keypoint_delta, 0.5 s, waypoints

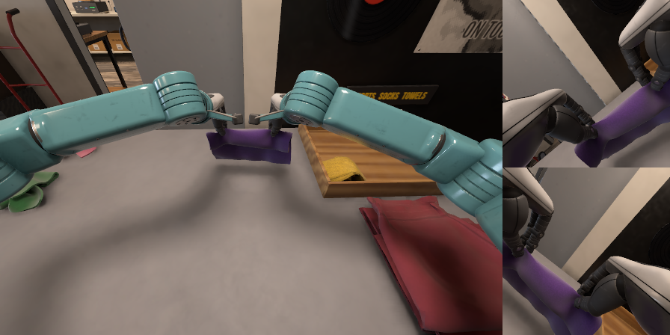R 61 285 463, -10 94 31, 0 -31 95, 2, tips 16 34 125, 21 51 126, 7 52 127. L -80 285 462, 10 94 31, 0 31 -95, 0, tips 17 -38 126, 21 -53 126, 3 -50 125. Base. Head 0 43. Camera 1282, 0 68 73, 100 0 0

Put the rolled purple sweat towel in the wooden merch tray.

R500496499500496512500498503t503534484i498477488m498486491 L500495499500498507500497507t503463482i497524488m502511494
